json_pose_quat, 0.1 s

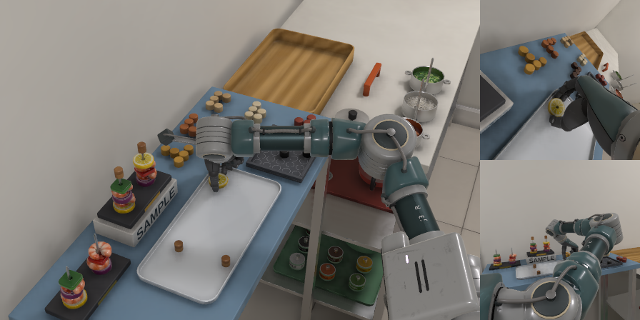R 637 -331 19, 1 0 -100, 40 -91 0, 40, tips 15 17 125, 24 72 126, 6 72 125, -10 40 66, -22 39 59. Base. Camera 27 513 957, 42 -64 -65, -83 -55 0
{"arm": {"position": [0.637, -0.331, 0.019], "rotation": [0.001, 0.978, 0.206, 0.005], "gripper": 0.040, "thumb": [0.015, 0.017, 0.125], "index": [0.024, 0.072, 0.126], "middle": [0.006, 0.072, 0.125], "ring": [-0.010, 0.040, 0.066], "little": [-0.022, 0.039, 0.059]}, "base": [0.000, 0.000, 0.000]}

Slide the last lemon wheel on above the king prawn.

{"arm": {"position": [0.637, -0.332, 0.016], "rotation": [0.002, 0.979, 0.206, 0.003], "gripper": 0.024, "thumb": [0.015, 0.025, 0.124], "index": [0.024, 0.068, 0.125], "middle": [0.006, 0.070, 0.124], "ring": [-0.010, 0.040, 0.063], "little": [-0.021, 0.039, 0.056]}}
